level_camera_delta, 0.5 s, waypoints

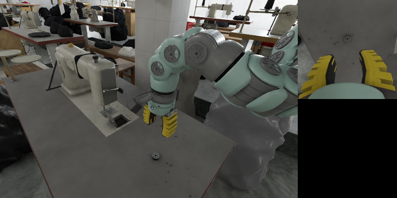R 45 299 320, 0 100 0, -71 0 70, 45. Camera 458, 3 55 84, 100 -5 0

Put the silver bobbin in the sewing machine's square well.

R502616501500500500499
